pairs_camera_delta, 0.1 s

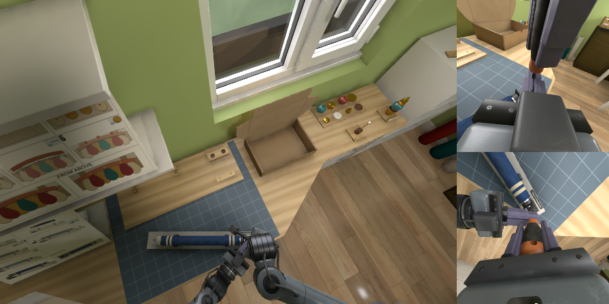R 92 338 749, 0 35 94, 36 -87 33, 33. L 91 361 809, 66 -60 46, 74 63 -24, 6. Base. Head 0 69. Camera 988, 0 -36 -93

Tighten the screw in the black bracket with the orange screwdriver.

R: position x=+0 y=+1 z=+1 rotation rx=-0.6 ry=+9.3 rz=+24.4 grip=-9 | L: position x=+0 y=+0 z=+0 rotation rx=+0.2 ry=-0.2 rz=+0.0 grip=+1 | base forward=+0 left=+0 turn_left=+0.0 | head pan=-0.1 tilt=-0.1
